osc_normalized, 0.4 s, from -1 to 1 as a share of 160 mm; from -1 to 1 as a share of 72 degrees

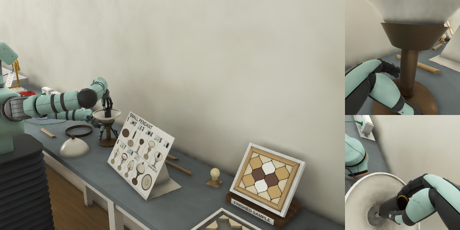R 543 -175 212, 0 1 -100, 86 50 0, 31, tips 13 18 104, 18 61 105, 4 62 105. L 537 -177 36, -33 -69 -64, -87 49 -8, 81, tips 13 11 103, 18 -89 104, 3 -90 105. Base. Camera -429 -1727 845, 65 67 -35, 72 -70 0

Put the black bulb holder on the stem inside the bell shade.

[-0.041, -0.005, -0.084, 0.006, 0.004, 0.000, 0.62, 0.001, 0.030, -0.012, 0.004, -0.017, -0.002, -0.003, -0.012, 0.000, -0.003, -0.008, -0.077, 0.000, 0.000, 0.000, -1.00, 0.000, 0.000, 0.000, 0.000, 0.000, 0.000, 0.000, 0.000, 0.000, 0.000, 0.000, 0.000]
